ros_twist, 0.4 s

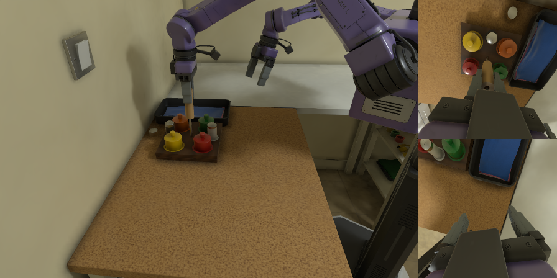R 494 58 164, 17 26 -95, 84 -55 0, 92. L 558 366 181, 0 0 -100, 53 -85 0, 25. Base. Camera 8 932 532, 54 -64 -55, -78 -63 -3

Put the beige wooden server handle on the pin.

right_twist: {linear: {x: 0.000, y: 0.000, z: 0.000}, angular: {x: 0.00, y: 0.00, z: 0.00}}
right_gripper: {position: 0.092}
left_twist: {linear: {x: -0.001, y: -0.001, z: -0.073}, angular: {x: 0.00, y: 0.00, z: 0.00}}
left_gripper: {position: 0.021}
cmd_vel: {linear: {x: 0.000, y: 0.000}, angular: {z: 0.000}}
